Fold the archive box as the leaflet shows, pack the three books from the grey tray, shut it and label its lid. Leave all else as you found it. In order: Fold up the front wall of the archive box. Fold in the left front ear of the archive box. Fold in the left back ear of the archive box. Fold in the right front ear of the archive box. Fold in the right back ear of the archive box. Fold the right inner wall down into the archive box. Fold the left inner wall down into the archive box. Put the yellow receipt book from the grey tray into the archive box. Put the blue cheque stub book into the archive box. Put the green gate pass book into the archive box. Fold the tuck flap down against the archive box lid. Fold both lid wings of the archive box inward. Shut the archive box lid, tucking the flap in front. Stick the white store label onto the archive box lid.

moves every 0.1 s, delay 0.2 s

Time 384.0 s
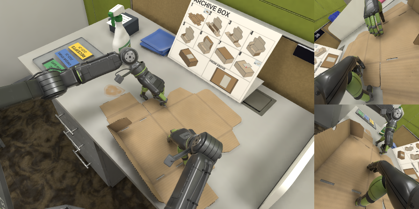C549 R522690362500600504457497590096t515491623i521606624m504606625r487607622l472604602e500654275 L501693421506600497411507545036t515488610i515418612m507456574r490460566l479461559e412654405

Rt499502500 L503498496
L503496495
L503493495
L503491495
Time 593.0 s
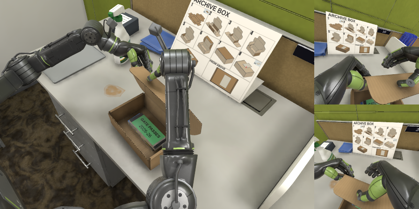C549 R505634397448580531572521566058t521509623i521582625m504582625r487582622l473584610e510626297 L496643411549561438427490433000t511466625i520455622m504451622r487449622l472448610e387647416

Rt488494500 Lt513461481r501505498
Rt487499500
Rt487503500 Lt514461481l497502500
Rt487505499
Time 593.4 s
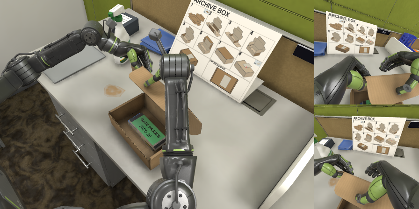C549 R504638397447580529571523567067t519500623i521582625m504582625r487582622l472584610e511629297 L496643412549560437427490433000t509465625i520455622m504451622r487449622l473449609e386648416

Rt487507499
Rt488508499 Lt514461481l496501500
Rt489509499
Rt489510499
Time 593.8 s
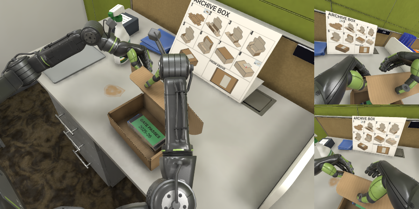C549 R504638397447580529571523567063t516504624i521582625m504582625r487582622l472584610e510629297 L496643412549560437426490433000t510465625i520455623m504451622r487449622l472449610e386648416

Rt490510499
Rt490511499 Lt514462481i500513494
Rt491511500
Rt491512500
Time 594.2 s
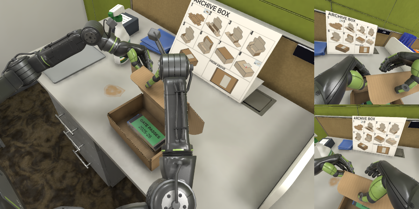C549 R504638397447580529571523567060t514507624i521582625m504582625r487582622l472584610e510629297 L496643412549560437427489433000t511465625i520454623m504451622r487449622l471449610e386648416

hold
Rt493511499 Lt513462481i500514492r501504498l499501500
Rt493511499
R502505499501500499500t494511499
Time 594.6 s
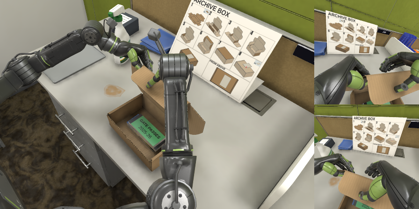C549 R504638397447580529571523567057t513510625i521582625m504582625r487582622l472584610e510629297 L496643412549560437427489433000t513464625i519453624m504451622r488449622l470449610e387648416

hold
Rt495511498 Li499515492r500503499l500501499
hold
Rt496510498 L500497499t507480493i499508496m500502499r500502499
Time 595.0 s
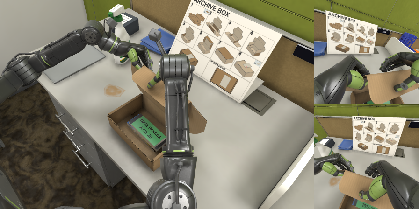C549 R504638397447580529571523567055t512512624i521582625m504582625r487582622l472584610e511629297 L496643412549560437427489433000t514464625i520453624m504450623r488449622l470449610e387648416

R501506499501501497500t497509499 L500497498502499500500t500501500i501500500m500501500r501500500l500500501
R501507499501501496500t497510499i500499500m500499500r500499500l500499500 L501497498503500500500t500502500i501498500m500498500r500498500l500498501
R501506499501501497500t498510499 L501498497503501500500t501504500i501496500m500495500r500496500l499496500
R501504498501501497500 L493498505502500499500t502500500i500499500m500498500r500498500l500498500
R501504498501501497500t501508500 L478498521t503502500i500497500m500497500r500497500l500497500e481497506
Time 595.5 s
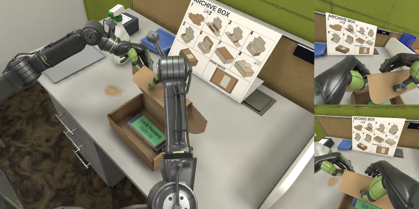C549 R504639396449581529572521567053t511514624i521582625m504582625r487582622l472584610e511629296 L497643412549561438426492433001t511467625i521451624m504449623r488448622l471448610e387648416

R501506499500500496500t502501501i500495500m500495500r500495500l500496500 L472500528t503511499i500485501m500488501r500486500l500485500e478498506
R502509501499499494500t503497501 L478504523500500500500i500483501m500483502l500481500
R502510502498499493500i500495500m500495500r500495500 L485506516499500499500t501506500i500486501m500488502r500491500l501489499
R502508502498500494500t501502500i500499500m499500500r500494500l500494500 L487505513498500499500t501504500i500491500m500492501r500492500l502492499
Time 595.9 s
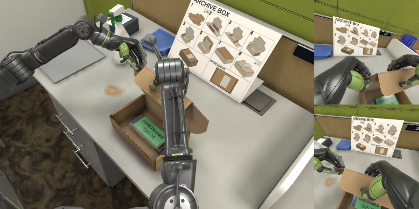C549 R504641396453583530573517566047t514517624i521579625m504578625r488579622l472581610e512630295 L488643421551561439426494433017t514473625i521441624m504440623r488438622l470437610e380647418

R501506502499500495500t500510499i500497500m500499500 L487504513498500499500t501503500i500494500m500495501r500493500l502494499
R501505502499499495500 L486504513498500499500
R501504502500499496500 L487504513498500499500t500503500i500497500m500497500r500497500l500497500
L487504513499500499500
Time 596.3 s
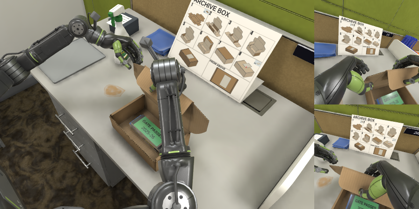C549 R505644397460587527574513566042t517518624i521575625m504576625r488573622l472575610e511630296 L483645427552558437426493433035t515478624i521428625m504428625r488428622l472425609e375650418

R500502500500500499500 L490503510499500499500
L495501503
hold
hold
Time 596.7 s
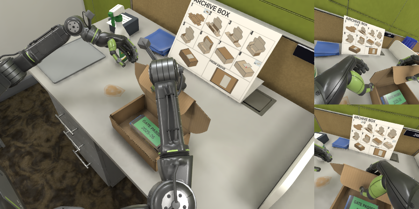C549 R506645397462589527573512567038t517522624i521573625m504575625r488573622l472574610e511630296 L478647432553556436426493433040t515481624i521426625m504426625r488426622l472423609e371652418

hold
R502502499
R504502500500500499500
R505502500
R504502500500500499500
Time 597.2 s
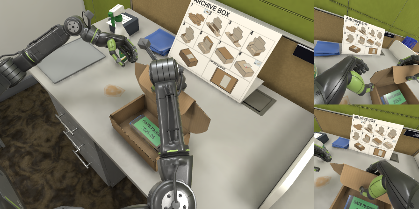C549 R506645397462589526573511567038t517522624i521573625m504575625r488572622l472574610e511630296 L478647432553556436426493433040t515481624i521426625m504426625r488426622l472423609e371652419

R503502499t498505499i500497499m500497499r500498499l500497500
R502502499
Rm500498500
hold
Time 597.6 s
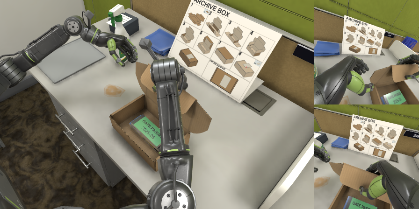C549 R507645398463589526573511567035t518523624i521572625m504574625r488572622l472573610e511630297 L478647432553556436426493433040t515481624i521426625m504426625r488426622l472423609e371652419

Rt498504500i500498500m500499500l500499500
L500499499
Rt498505500m500498500l501498500
Ri500498500
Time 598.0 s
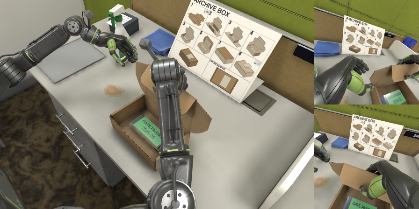C549 R507645398463589526573511567033t518524624i521571625m504572625r488571621l472571610e511630297 L478647432553556436426493433040t515481624i521426625m504426625r488426622l472423609e371652418

Rt498506499i500497500m500498500l500498500
Rt498507499i500496500m500498500l500499500
Rt498509498i500495499m500497499
Rt498510498i500495499
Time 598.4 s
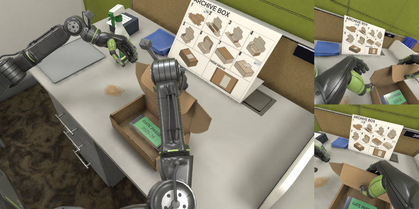C549 R507645398463589526573511567031t518524624i521570625m504571625r488571621l472570610e511630297 L478647432553556436426493433040t515481624i521426625m504426625r488426622l472423609e371652418

Rt499511498i500494499m500497500
R501500498t499511497i500494499m500496500
Rt500511497i499493498m500496499r500499500l500499499
Rt500512497i499492498m500495499
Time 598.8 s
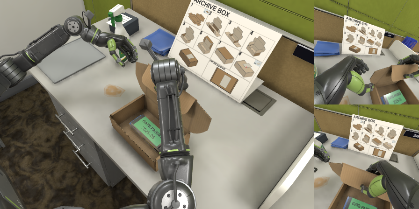C549 R507646398463589526574511567025t517528624i521568625m504569625r488570621l472570610e511630297 L478647432553556436426493433040t515481624i521426625m504426625r488426622l472423609e371652418

Ri499492498m500495499l500499500
Rt501511497i500492499r500499500
Rt501512496i500491498m500495498
Rt502513496i500491498m500495499r500499500l500499500
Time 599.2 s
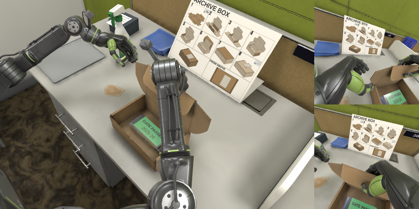C549 R508646398463589526574511567018t517533623i521565624m504566625r488570621l473568609e511630297 L478647432553556436426493433040t515481624i521426625m504426625r488426622l472423609e371652418

Rt502514496i499490498m500495499r500499500
Rt501510497i499492498r500499500l500499500
Rt501507498m500496499
Rt501503499i500496499
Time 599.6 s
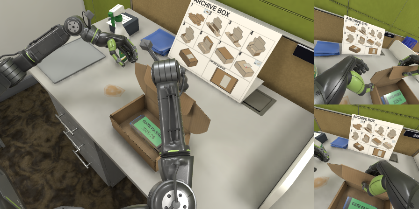C549 R508646398463589526574511567010t517538622i521562624m504563624r488568621l473568609e511630296 L478647432553556436426493433040t515481624i521426625m504426625r488426622l472423609e371652419

R500497498500500501500t501502500i500497500m500498500
R501493498501501505500t500501500i500499500m500499500
R502490498502501508500t500500499i500501500m500501500r500502500l500502500
R502488498502501509500t500499499i500503499m500503499r500504500l500504500
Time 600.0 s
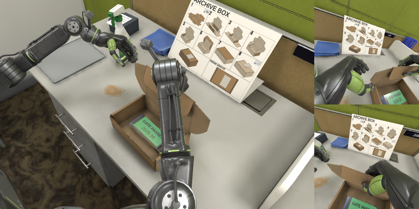C549 R508645398462589526573512567012t517535623i521562625m504563625r488568621l473567609e511630297 L478647432553556436426493433040t515481624i521426625m504426625r488426622l472423609e370652419

R502486498502502508500t500504499i500499499m500499499r500501500l500501500
R500479498504501505500t500503499i500499499m500499499r500501500l500501500
R501473498506501501500t500493500i500507500m500507500r500508500l500508500
R505470496509501494500t499479501i500519501m500516500r500513501l500515500
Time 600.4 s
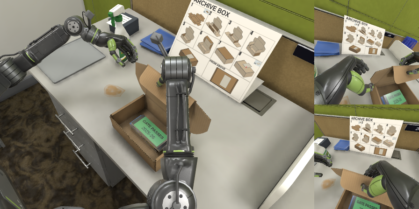C549 R508640397452582530573519566019t517532623i521565625m504567625r488570621l473569609e511630297 L478647432553556436426493433040t515481624i521426625m504426625r488426622l472423609e370652419

R511471492510500490500t499487501i500509501m500509500r500505500l500506500e506491485
R518476484507500492500t499488501i500508500m500508500r500505500l500506500
R524482476503500496500r500502500
R529487468t499495500
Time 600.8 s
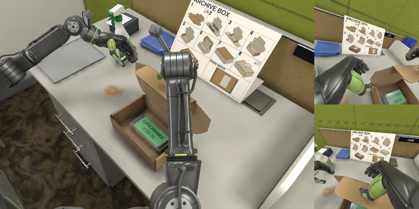C549 R512628396459582540574504567045t516518624i521578626m504578625r488580621l473580610e512626293 L478647432553556436426493433040t515481624i521426625m504426625r488426622l472423609e370652419

R533490463
R534493461
R534496463501500501500t500501500i500499500m500499500r500499500l500499500
R532503468
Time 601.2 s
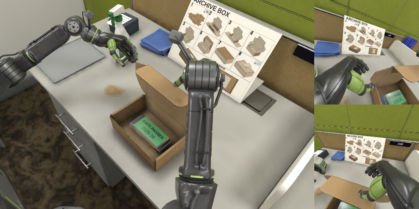C549 R526623382461582542574501567054t515512624i521582625m504582625r488582622l473584610e516626283 L478647432553556436426493433040t515481624i521426625m504426625r488426622l472423609e370652418

R531512474503500503500t500506500i500495500m500492500r500495500l500494500e504511478
R530523481507500509500i500495500m500494500r500495500l500491500
R528532487510501513500t500511500i500488500m500489500r500488500l500490499
R527539493511501514500t500511500i500488500m500489500r500488500l500490499
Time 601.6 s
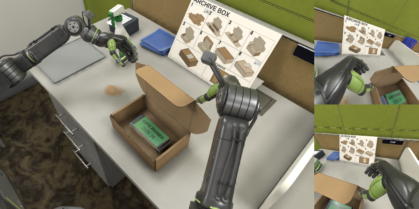C549 R540626369457579545574502567047t515516624i521578625m504577625r488579622l473580610e518629272 L478647432553556436426493433040t515481624i521426625m504426625r488426622l472423609e371652419

R526544496511501514500t500503500i500495500m500496500r500495500l500496500
R525545497511501514500t500503500i500495500m500496500r500495500l500495500
R521539497510501512500t500503500i500495500m500496500r500495500l500495500
R511522498506501506500
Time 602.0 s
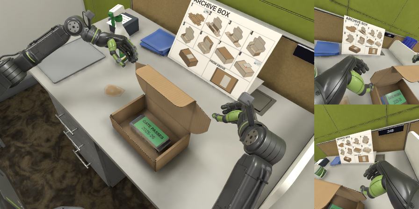C549 R552643367443559557574508567028t515525624i521568625m504568625r488568622l473570609e519643268 L478647432553556436426493433040t515481624i521426625m504426625r488426622l472423609e371652419

Rt500504500i500495500m500495500r500494500l500495500
Rt500504500i500495500m500496500r500495500l500496500
Rt500504500i500495500m500495500r500494500l500496500
Rt500505500i500495500m500495500r500494500l500496500
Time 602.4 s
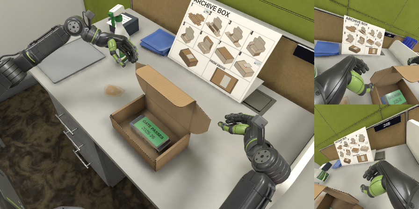C549 R556651367439550561574509567018t515529624i521561625m504562625r488561622l473563609e518650268 L478647432553556436426493433040t515481624i521426625m504426625r488426622l472423609e371652419

Rt500505500i500495500m500495500r500494500l500496500
R500498501t500505500i500495500m500495500r500494500l500495500
Rt500505500i500494500m500495500l500495500
Rt500505500m500495500l500496500
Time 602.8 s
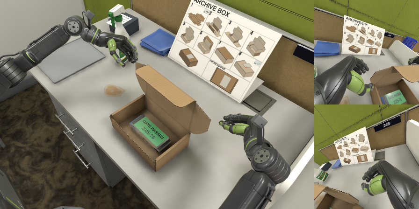C549 R556651367439550561574509567006t515535624i521555626m504556625r488554622l473558609e518650268 L478647432553556436426493433040t515481624i521426625m504426625r488426622l472423609e371652419

Rt500505500m500497500
Rt500505500
Rt500508497i499495498m500498499 L500499499
R496499501t501515494i499491496m500496498 L510499489
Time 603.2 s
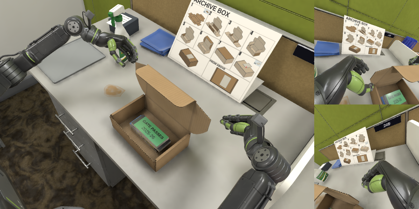C549 R556651367439550561574509567000t515540625i521551626m504551625r488551622l473553609e518650269 L478647432553556436426493433040t515481624i521426625m504426625r488426622l472423609e371652419

R493498504t503524489i499486494m500494497 L524499476t500499500i500501500m500501500r500501500l500501500e516498498
R492498505t505532482i498481490m501491495 L532499468t500495499e522498497
R491498505t505531483i497481491m501492496 L531498468t500498500i500500501e524497497
R491500504t505527485i496482491 L528499470t500496500i500504500m500504500r500505500l500505500
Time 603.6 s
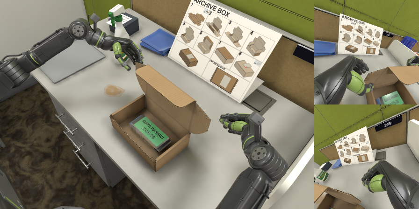C549 R555651369439550561574509567000t515545623i523550626m504549624r488551622l473553609e517650269 L485647425552556436426493433039t515480624i521426625m504426625r488426622l472424609e374652418

R491498505501500500500t505526485 L525498473t500495500i500507500m500507500r500507500l500507500
R491498505 L516499481t500489500i500512500m500511500r500511500l500511500
R490498505i498480490 Lt500494499i500503500m500501500r500504500l500505500
R490498505 Lt500501500i500502500m500501500r500502500
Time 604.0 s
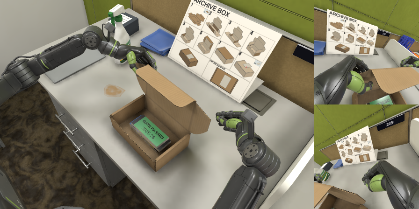C549 R551651371439550562574508567000t514548622i521551626m504549625r488551622l473553609e517651268 L497647413552556436426492433028t515474624i521432625m504432625r488432622l472430609e384651417

R490497505 Lt500498500i500506500m500505500r500505500l500506500
R490497498 L499499499t500498501i500505500m500505500l500506500
R490498486 Li500506500m500505500r500506500l500506500
R490498481t505521489i498484493m501495497r500501500l500501500 Lt500496500i500506500m500505500r500506500l500506500
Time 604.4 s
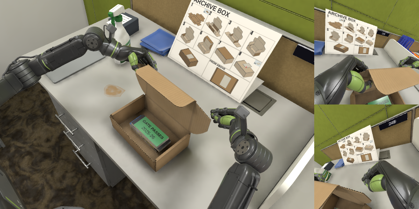C549 R547650373439549562574508567000t514548622i522551625m504549625r488551622l473553609e517652268 L498647413552556436426493433017t515470624i521438626m504438625r488439622l472437610e385651416

R489497482t503508497i499493497m501499499r500502500l500502500e500500478 Lt500495500i500506500m500505500r500506500l500506500
R487497487500500500500t502484502i500511499m500513500r500514501l499510500 Lt500495500i500507500m500505500r500501500l500506500
R487497493t501484503i501508500m500508501r500506500 Lt500495500m500505500
R485498498t501479503i500511500m500509501r500510499l499511500 Lt500495500m500505500
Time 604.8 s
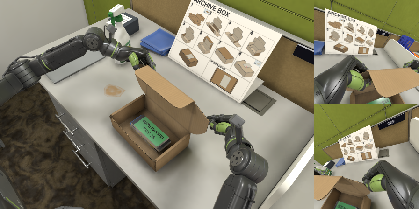C549 R543650366439550562574508566000t514547622i521553626m504550625r488553622l473555609e517653259 L498647412552556436426493433006t515465625i521445626m504443625r488445622l472444610e385651416

R484498502t501473500i500516500m500516500r500510499l500516500 Lt501490497i499507498m500502499r500502499l501502499
R488499503t501475499m500516500l501512500 Lt502477490i499513494m501504497r500504498l501503499
Rt501480498m500512500r500511500l501508500 Lt504466482i498518491m501507495r500505498l501504499
Ri500503500 Lt505466482
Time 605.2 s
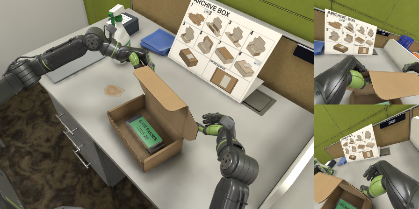C549 R537649365439550562574508567032t515521624i521569625m504567625r487567621l472572609e517653255 L498647412552556436426493433000t515464625i521450625m504447625r488445621l472445610e385651416

Rt500495499 Lt505466483i497518492m500507497
Rt501499500 Ll501505498
Rt500503500 Li497519491
Rt500505501 L499498501i497518491
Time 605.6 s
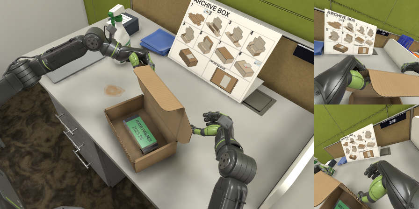C549 R537650365439550562574508567051t516508623i521574625m504575625r487575622l473577609e517653255 L498647412552556436426493434000t515462624i522451625m504448624r487446621l472446610e385651416

Rt499505501 L498497501
Rt499505501 L498497501
Rt499504501
Rt500504501
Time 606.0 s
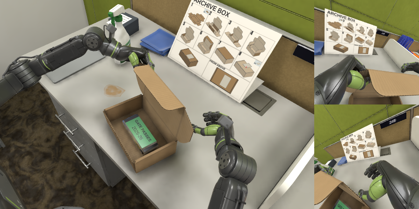C549 R537649365439550562574508567046t515514624i521574625m504575625r487575621l473577609e517653255 L498647412552556436426493434000t515462624i521451625m503449624r487447621l472447609e385651416

hold
Rt500502500
hold
R501497496 Lt503477491i498513495m501504498l501502499
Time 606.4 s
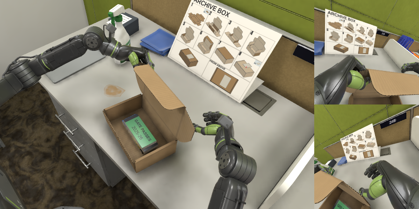C549 R537649365439550562574508567041t515519625i521574625m504575625r487575621l473577609e517653255 L498647413552556436426493434000t515462624i521451625m503449624r487447621l472447609e385651416

R508493485 Lt501494499i500503499m500501500r500501500l500501500
R514490475t500499500 L499498499500500500500t500502500i501499500m500498500r500498500l500498500
R514490472 L499498499t501503500i501496501m500496500r500496500l501497500
R509491475500501499500 Lt501500500i501500500m500499500r500499500l501500500
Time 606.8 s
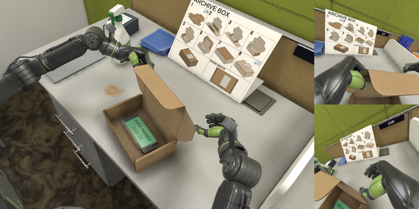C549 R539648361439550562574508567040t515520624i521574625m504575625r487575621l473577609e517653253 L498647413552556436426493434000t514464625i520450626m504448625r487447621l471446610e385651416

R501491478497505499500 Lt501501500i500498500m500498500r500498500l500499500
R493492481495509498500r500499500 Lt500510499i500487500m500490500r500491500l500488500
R483493485493511497500 Lt501512499i500485501m500488500l500484500
R478496492493511498500t500502500i500499500r500498500l500498500 L497499502500501500500t500505500i500491500m500494501r500494500l500492499
